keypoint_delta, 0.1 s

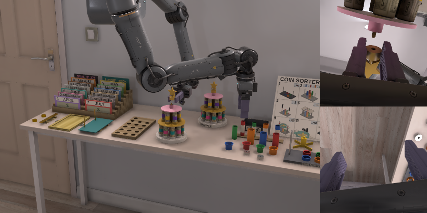R 315 538 1516, 0 100 0, 9 0 100, 94. L 58 621 1925, -46 16 -87, 89 3 -46, 25. Base. Camera 824, 0 32 95, 100 1 0

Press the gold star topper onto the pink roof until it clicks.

R500500500 L502517500481484506499484500
